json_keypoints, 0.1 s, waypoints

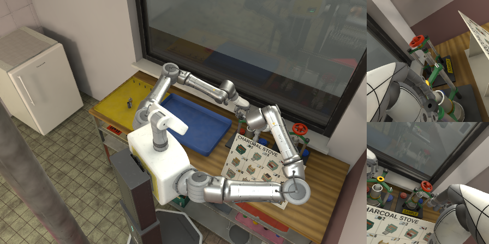R 533 -178 1255, 0 0 -100, 100 0 0, 104, tips 9 -10 133, 25 112 135, 6 113 135, -11 113 131. L 697 104 1050, 0 -5 -100, -70 72 -3, 19, tips 15 -31 134, 26 -67 136, 7 -66 135, -11 -47 60. Base. Camera -335 -732 2407, 39 55 -74, 81 -58 -1
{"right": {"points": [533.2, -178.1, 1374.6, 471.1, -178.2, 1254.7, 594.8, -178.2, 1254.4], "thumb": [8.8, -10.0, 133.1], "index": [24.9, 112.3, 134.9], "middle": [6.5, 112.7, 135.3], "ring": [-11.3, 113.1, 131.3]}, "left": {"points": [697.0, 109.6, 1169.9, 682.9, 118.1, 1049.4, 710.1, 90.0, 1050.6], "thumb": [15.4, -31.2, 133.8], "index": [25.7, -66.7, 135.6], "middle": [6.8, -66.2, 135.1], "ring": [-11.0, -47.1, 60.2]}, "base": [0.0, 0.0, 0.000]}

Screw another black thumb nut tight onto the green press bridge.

{"right": {"points": [533.3, -178.7, 1373.8, 471.4, -178.8, 1253.9, 595.1, -178.7, 1253.8], "thumb": [8.8, -9.9, 133.1], "middle": [6.5, 112.7, 135.4], "ring": [-11.4, 113.0, 131.4]}, "left": {"points": [696.6, 108.3, 1157.9, 688.2, 112.6, 1037.7, 704.8, 95.5, 1038.3], "thumb": [14.4, -53.3, 126.8], "index": [23.2, -52.6, 130.5], "middle": [6.3, -57.1, 131.1], "ring": [-11.0, -46.5, 60.1]}, "base": [-0.2, 0.2, 0.001]}
